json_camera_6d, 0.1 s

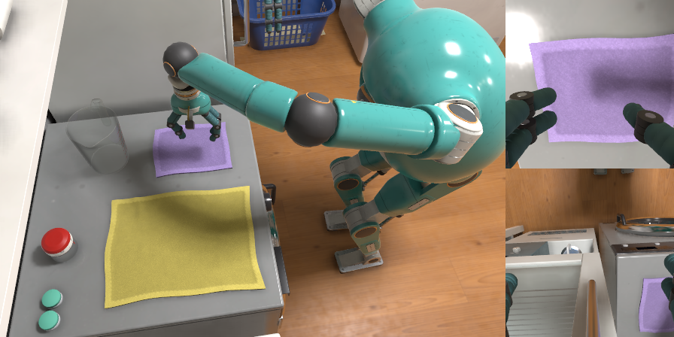R 40 -406 1030, 1 56 83, 14 82 -56, 126, tips 0 -75 146, 12 74 147, -12 74 147. L -139 -88 1014, 3 56 83, -100 4 1, 59, tips 0 39 146, 12 -38 147, -12 -38 147. Camera 1725, -1 -56 -83
{"right": {"position": [0.040, -0.406, 1.030], "rotation": [0.990, -0.122, 0.076, 0.144, 0.818, -0.557], "gripper": 0.126, "thumb": [0.000, -0.075, 0.146], "index": [0.012, 0.074, 0.147], "middle": [-0.012, 0.074, 0.147]}, "left": {"position": [-0.139, -0.088, 1.014], "rotation": [0.026, 0.829, -0.558, -0.999, 0.036, 0.008], "gripper": 0.059, "thumb": [0.000, 0.039, 0.146], "index": [0.012, -0.038, 0.147], "middle": [-0.012, -0.038, 0.147]}}

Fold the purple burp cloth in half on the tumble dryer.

{"right": {"position": [0.040, -0.406, 1.030], "rotation": [0.990, -0.123, 0.076, 0.144, 0.818, -0.557], "gripper": 0.126, "thumb": [0.000, -0.075, 0.146], "index": [0.012, 0.074, 0.147], "middle": [-0.012, 0.074, 0.147]}, "left": {"position": [-0.153, -0.090, 1.036], "rotation": [0.139, 0.821, -0.554, -0.990, 0.130, -0.056], "gripper": 0.060, "thumb": [0.000, 0.039, 0.146], "index": [0.012, -0.038, 0.147], "middle": [-0.012, -0.038, 0.147]}}
